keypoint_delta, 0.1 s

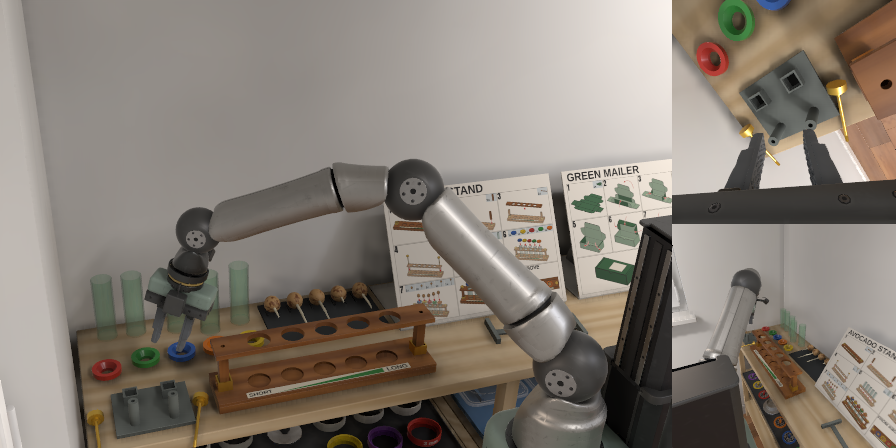R -271 832 1177, -28 96 -5, 95 26 -16, 36. Base. Camera 985, 1 45 89, 100 -3 0

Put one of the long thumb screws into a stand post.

R463517487492494486491499503 B500500500
